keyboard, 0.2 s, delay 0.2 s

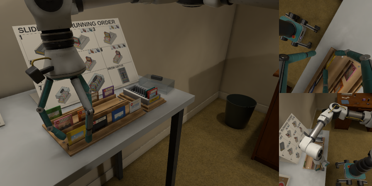R -144 292 372, 8 99 -7, -71 11 70, 64, tips 0 -38 199, 33 19 199, -33 19 199. Base. Camera 350, 0 45 89, 100 0 0

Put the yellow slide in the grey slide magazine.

> x4 thumb 0 2 0 index -2 -2 0 middle 2 -1 0
